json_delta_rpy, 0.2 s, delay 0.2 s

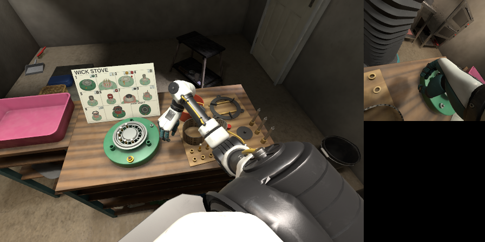R 413 -272 129, 0 8 -100, -19 98 8, 21, tips 15 28 124, 23 65 125, 7 65 125, -10 40 66, -22 39 60. Base. Head -39 52. Camera 50 -52 775, 48 -38 -79, -62 -78 0

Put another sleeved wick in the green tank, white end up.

{"arm": {"position": {"x": -31.6, "y": -35.3, "z": -6.0}, "rotation": {"roll": -0.3, "pitch": 0.1, "yaw": 0.0}, "grip": 0.23}}
